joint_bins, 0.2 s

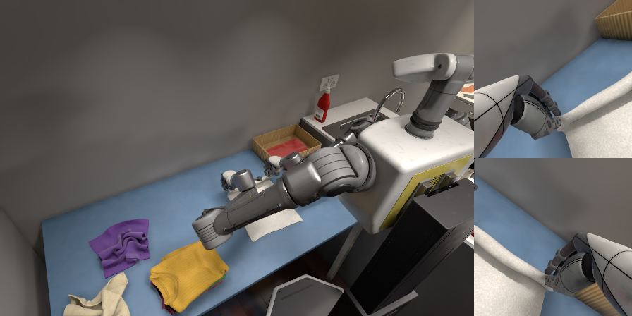R joints 55 18 -101 89 4 -70 109, 579 66 69, 14 2 -99, 98 11 14, 0, tips 18 46 133, 25 62 136, 7 60 135, -11 55 132. L joints 16 51 -60 104 -8 -54 84, 562 290 69, 14 1 -99, -99 -9 -14, 0, tips 18 -47 132, 24 -63 135, 6 -62 134, -11 -58 132. Torso joints 906. Base. Camera -290 688 1081, 68 -33 -66, -40 -92 5

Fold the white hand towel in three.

123 129 127 137 120 118 131 0 128 128 128 128 128 128 128 128 128 128 128 128 121 129 130 134 119 127 131 0 128 128 128 128 128 128 128 128 128 128 128 128 128 128 128 128
